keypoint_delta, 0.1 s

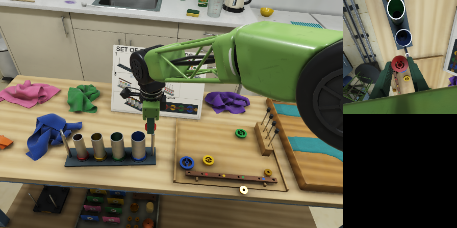R -26 568 535, 0 100 0, -6 0 100, 37. Base. Camera 760, 5 68 73, 100 -8 0

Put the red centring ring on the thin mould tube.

R449498501499499510499499489
